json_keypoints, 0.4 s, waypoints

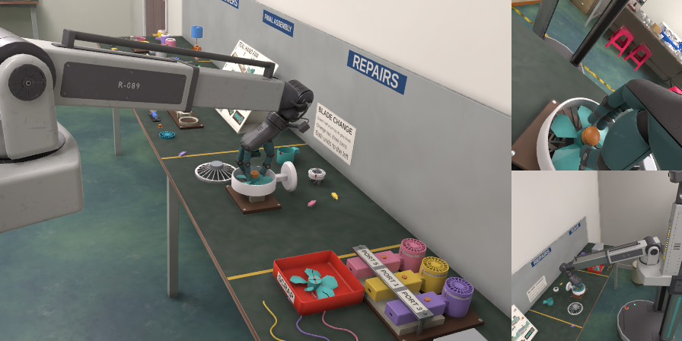R 660 90 86, 1 0 -100, -96 28 -1, 30, tips 14 25 122, 24 69 123, 7 70 123, -8 31 79, -18 32 70. Base. Camera -156 -884 712, 58 69 -44, 79 -62 7
{"arm": {"points": [659.0, 89.1, 206.4, 683.9, 82.6, 86.6, 636.4, 96.7, 86.2], "thumb": [14.5, 25.1, 122.0], "index": [23.6, 69.4, 123.1], "middle": [6.5, 69.8, 123.2], "ring": [-8.5, 31.1, 78.5], "little": [-18.2, 32.2, 70.3]}, "base": [0.0, 0.0, 0.000]}

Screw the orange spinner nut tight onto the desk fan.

{"arm": {"points": [659.9, 90.4, 207.4, 683.2, 84.1, 87.5, 637.8, 96.9, 87.3], "thumb": [15.5, 27.1, 122.0], "index": [23.6, 67.4, 123.1], "middle": [6.5, 67.8, 123.2], "ring": [-8.4, 31.0, 78.1], "little": [-17.8, 32.6, 70.7]}, "base": [0.7, 0.0, 0.000]}
